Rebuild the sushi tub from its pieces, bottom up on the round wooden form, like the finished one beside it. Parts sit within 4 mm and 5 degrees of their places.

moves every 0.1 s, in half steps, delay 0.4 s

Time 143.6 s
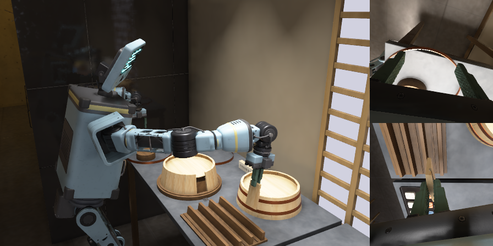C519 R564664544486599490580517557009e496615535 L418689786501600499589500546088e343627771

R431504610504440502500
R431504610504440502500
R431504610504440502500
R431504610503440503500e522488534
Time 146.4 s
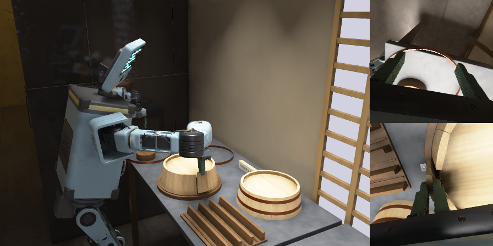C519 R517690617504599488459513590009e503622548 L418689786501600499589500546088e343627771

R497506506492500497500
hold
hold
hold
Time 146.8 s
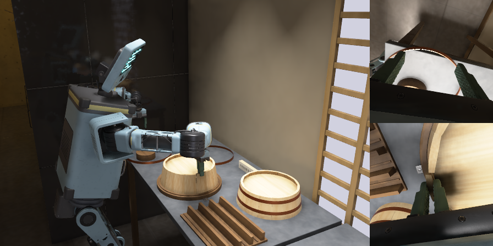C519 R516693619504599488459513590009e504623551 L418689786501600499589500546088e343627771

hold
R500502500500500500511
hold
hold
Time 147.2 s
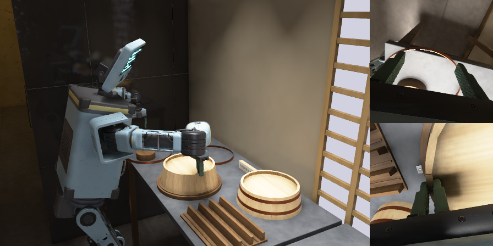C519 R516693620506599484459517590009e505623553 L418690787501600499589500546088e343627771

hold
R500496500
R498472504
R491448514500504500507 L499500499
